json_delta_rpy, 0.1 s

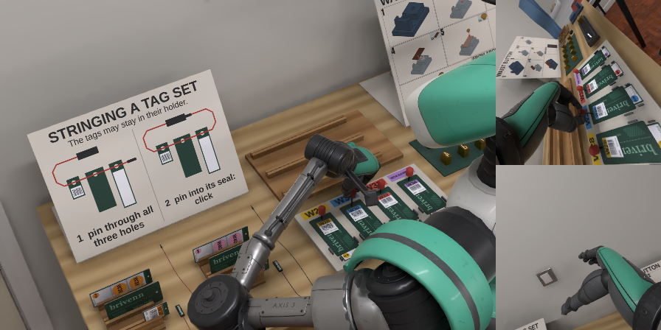R 457 -237 1324, 80 49 -34, 59 -75 31, 96, tips 15 -12 123, 21 106 124, 4 106 125, -13 107 122, -28 104 102. L 374 -81 915, 28 -4 -96, 13 99 0, 2, tips 15 -35 124, 15 -61 125, 6 -45 63, -10 -42 56, -22 -42 51. Camera -266 766 1995, 54 -49 -69, -71 -70 -7

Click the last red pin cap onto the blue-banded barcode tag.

{"left": {"position": {"x": 0.3, "y": 0.0, "z": -1.0}, "grip": 0.00}}
